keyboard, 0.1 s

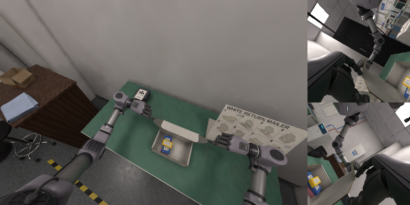R 324 572 153, -58 63 51, -75 -67 -3, 30, tips 15 15 125, 23 77 126, 5 43 74, -11 40 66, -27 37 60. L -18 572 306, 77 64 -9, -48 66 57, 30, tips 15 -15 124, 23 -76 125, 5 -43 74, -11 -40 66, -27 -37 59. Base. Camera 1649, 0 81 58, 100 0 0

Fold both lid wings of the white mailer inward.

R> d1 w3 x1 ring 0 0 1 L> d2 r1 w2
